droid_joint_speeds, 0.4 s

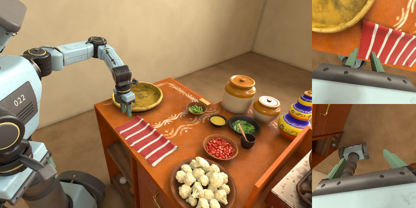R joints 105 63 -80 125 -70 105 -115, 330 -264 1051, 0 0 -100, 0 -100 0, 110. L joints 75 70 -84 124 80 -82 105, 361 299 857, 5 -5 -100, 77 -64 6, 39. Torso joints 225. Camera 631 -466 1486, -13 80 -59, 99 16 0

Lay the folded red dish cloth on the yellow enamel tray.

[-0.01, 0.00, -0.01, 0.01, -0.01, -0.01, 0.00, 0.00, -0.03, 0.00, -0.08, -0.02, -0.06, 0.09, 0.03, 0.65, 0.006]
